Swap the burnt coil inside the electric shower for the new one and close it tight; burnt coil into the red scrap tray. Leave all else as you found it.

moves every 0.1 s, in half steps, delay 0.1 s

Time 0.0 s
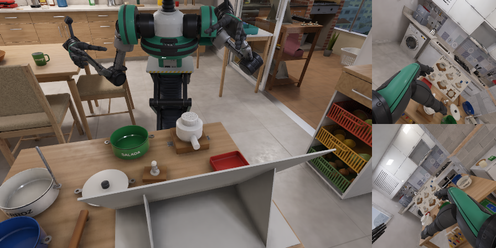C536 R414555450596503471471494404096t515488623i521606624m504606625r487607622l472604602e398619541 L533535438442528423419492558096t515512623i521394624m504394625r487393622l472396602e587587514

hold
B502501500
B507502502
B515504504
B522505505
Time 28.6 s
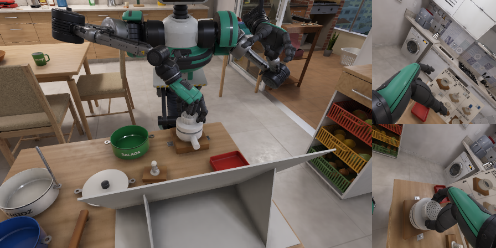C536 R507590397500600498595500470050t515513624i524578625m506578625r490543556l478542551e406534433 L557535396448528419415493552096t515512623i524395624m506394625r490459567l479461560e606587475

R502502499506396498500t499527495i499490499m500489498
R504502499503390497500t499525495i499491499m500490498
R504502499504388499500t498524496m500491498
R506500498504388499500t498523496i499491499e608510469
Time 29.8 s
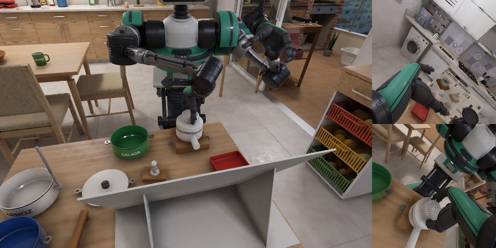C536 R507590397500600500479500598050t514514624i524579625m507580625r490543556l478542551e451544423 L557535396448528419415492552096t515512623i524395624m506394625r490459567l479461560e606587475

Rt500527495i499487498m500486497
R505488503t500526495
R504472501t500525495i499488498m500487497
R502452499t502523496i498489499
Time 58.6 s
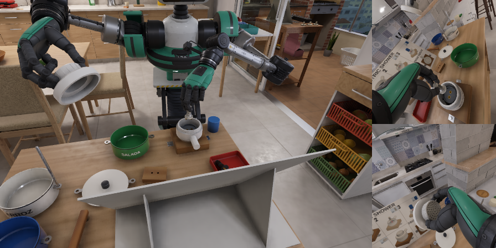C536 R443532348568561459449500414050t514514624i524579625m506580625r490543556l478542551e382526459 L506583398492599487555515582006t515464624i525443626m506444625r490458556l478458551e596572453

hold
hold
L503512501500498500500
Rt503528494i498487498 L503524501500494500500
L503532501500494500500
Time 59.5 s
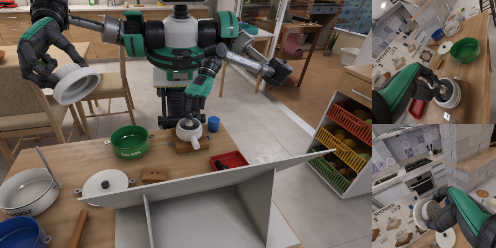C536 R443532348568561459449500414050t514514624i523579625m506580625r490543556l478542551e382526459 L506591398493599488551514585006t515464624i525443626m506444625r490458556l478458551e596576456

hold
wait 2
L499500503
L499502504
L499506504
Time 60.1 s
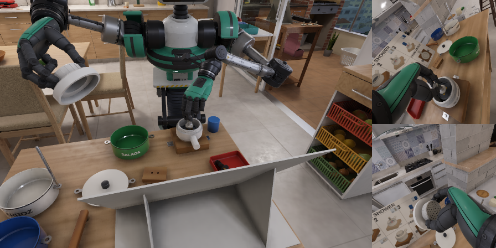C536 R443532348568561459449500414050t514514624i523579625m506580625r490543556l478542551e382526459 L506592398493599488551514585006t515464624i525443626m506444625r490458556l478458551e597577456

L501508502t504488496i498509497r500499500l500500499
L501508502
L501508502
L501512502
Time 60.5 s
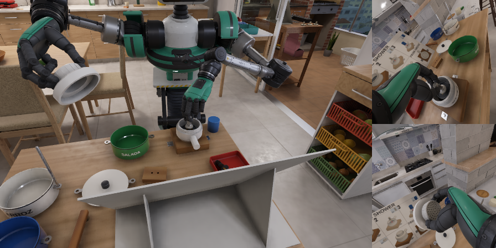C536 R443532348568561459449500414050t514514624i523579625m506580625r490543556l478542551e382526459 L506594398493599487551514585006t516464624i525443626m506445625r490457556l478458551e597577457

L500498500
hold
hold
hold
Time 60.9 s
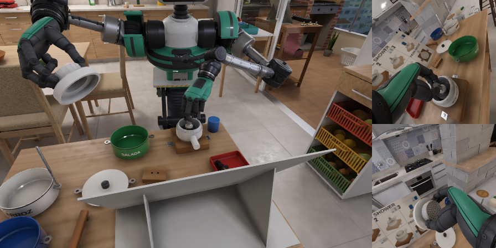C536 R443532348568561459449500414050t514514624i523579625m506580625r490543556l478542551e382526459 L506593398493599488551514585005t517464624i525442626m506445625r490457556l478458551e597577457

hold
hold
L501502502498488501500
L501504502498476501500t502489497i497510497
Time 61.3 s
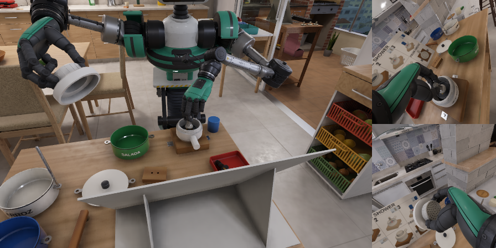C536 R443532348568561459449500414050t514514624i523579625m506580625r490543556l478542551e382526459 L506594398493599488551514585005t517464624i525442626m506445625r490457556l478458551e597577457

L499502503500478500500
L497502503499486498500
L500500500499496498500
L501500497500508500500
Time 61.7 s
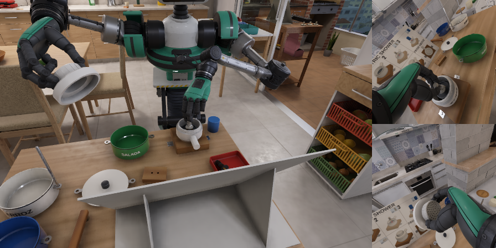C536 R443532348568561459449500414050t514514624i523579625m506580625r490543556l478542551e382526459 L506594399495599486539515591006t516464624i525443626m506445625r490457556l478458551e595578455

L502498499500520500500
Rt502527494m501487497 L503498501500526500500
L501498502500528500500
L498500501500528500500
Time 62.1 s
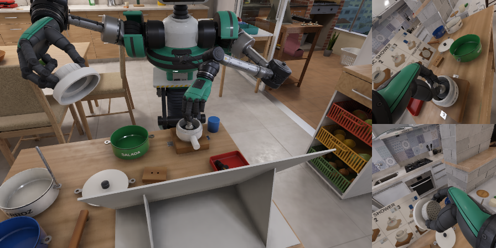C536 R443532348568561459449500414050t514514624i523579625m506580625r490543556l478542551e382526459 L506594399493599487549515586006t516464624i525443626m506445625r490457556l478458551e597578457

L500500500500524500500
L502500499501516502500
L502500499501502502500
Rt503526495i499488498 L501498502500492500500
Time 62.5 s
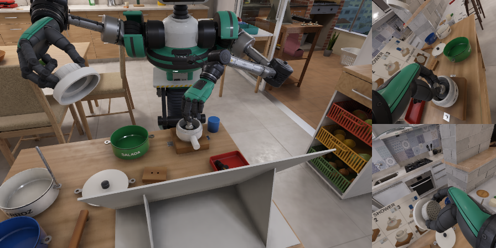C536 R443532348568561459449500414050t513514624i524579625m507580625r490543556l478542551e382526459 L506594399491599488563515576006t517465625i524442626m506446625r490457556l478458551e599577458

L499498503500482500500
L498500501500476500500t500488496m500501499
L498500501500482500500
Rt502525495m499488497
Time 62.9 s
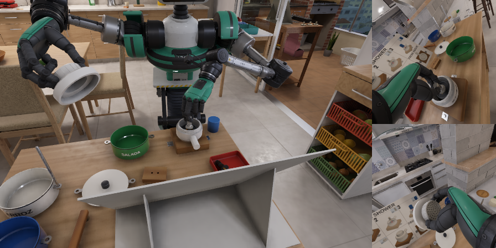C536 R443532348568561459449500414050t514514624i524579625m507580625r490543556l478542551e382526459 L506594399492599487554515583006t517464625i524442626m506446625r490457556l478458551e597578458

hold
hold
L502500499
L502502499
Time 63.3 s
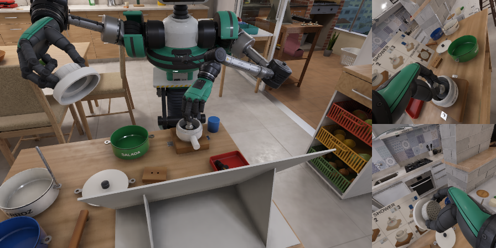C536 R443532348568561459449500414050t514514624i524579625m506580625r490543556l478542551e382526459 L506594399493599487551515584006t516464624i524442626m506445625r490457556l478458551e597578457

L502506499
L500508500
L500508500
L501508502
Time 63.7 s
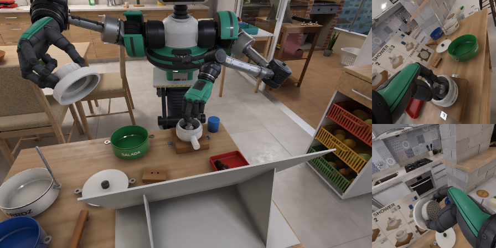C536 R443532348568561459449500414050t514514624i524579625m506580625r490543556l478542551e382526459 L506595398493599487551515584006t516464624i524442626m506445625r490457556l478458551e597579458

L501510502
L500508500
L500498500
hold
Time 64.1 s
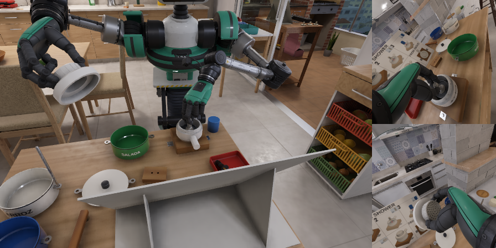C536 R443532348568561459449500414050t514514624i524579625m506580625r490543556l478542551e382526459 L506596398493599487551515584005t516464624i524442626m506445625r490457556l478458551e597579458

hold
Rt503525495
L501500502
Lt501489497i497511496
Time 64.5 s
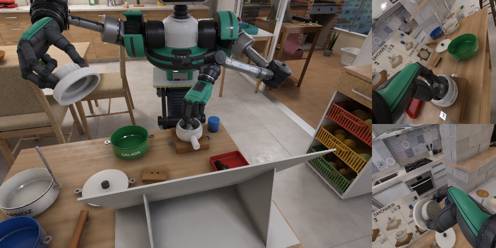C536 R443532347568561459449500414050t514514624i524579625m506580625r490543556l478542551e382526459 L506596398493599487551515584006t516464624i525442626m506445625r490457556l478458551e597579458

Lt501491497i498509496
Lt500496499i499504499m500501500
Lt500500499i500499500m500499500
Lt500501500i500499500
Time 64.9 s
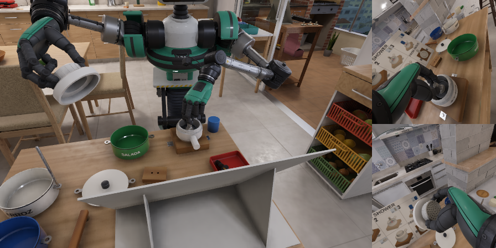C536 R443532348568561459449500414050t514514624i524579625m506580625r490543556l478542551e382526459 L506596398493599487551515584006t516464624i525442626m506445625r490457556l478458551e597579458

Lt500502500i500498500m500498500
Lt500502500i500498500m500497500
Lt500504500i500495500m500494500
Lt500509500i499490499m500489500r500500503l500501501
